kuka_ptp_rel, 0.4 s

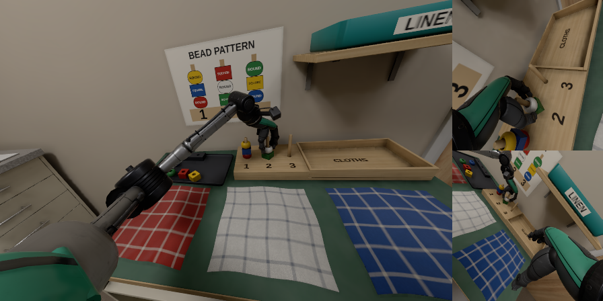R joints 99 55 -42 107 -90 92 -173, 515 -189 265, 9 0 -100, 74 67 7, 96, tips 15 -12 123, 21 106 124, 4 106 125, -13 107 122, -28 104 102. L joints 84 38 -48 80 60 -78 11, 688 202 84, -1 0 -100, -94 33 1, 35, tips 15 -22 125, 24 -71 126, 6 -72 126, -9 -42 56, -22 -42 51. Torso joints 141. Base. Head 32 17. Camera 200 49 381, 71 50 -50, 51 -85 -14

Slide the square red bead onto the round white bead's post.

L: GRIP(45.7)
L: SET_thumb({thumb_x 0.0, thumb_y 3.8, thumb_z 0.0})
L: SET_index({index_x 0.0, index_y -4.8, index_z 0.0})
L: SET_middle({middle_x 0.0, middle_y -3.9, middle_z 0.0})
L: SET_ring({ring_x -0.7, ring_y 2.0, ring_z 5.8})
L: SET_little({little_x -0.4, little_y 2.0, little_z 4.9})
